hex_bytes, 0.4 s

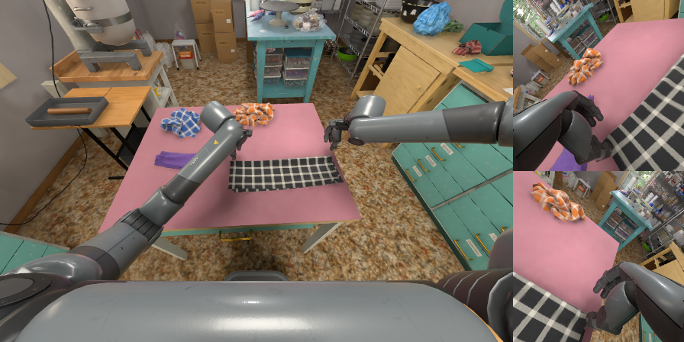R 303 502 499, 1 99 -13, 0 13 99, 35, tips 17 21 123, 26 72 125, 6 73 125, -15 73 121. L -84 507 458, -2 98 -17, -12 -18 -98, 41, tips 17 -18 124, 26 -75 125, 6 -75 125, -15 -76 121. Base. Head 0 54. Camera 700, 0 81 58, 100 0 0

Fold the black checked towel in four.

7CB8726CF70C7EF7A1A2C80080080080080080080080080080080080094C8567668DB7B2B307867FF8338008047CC8008007CB8017FD7CE800800800800800800
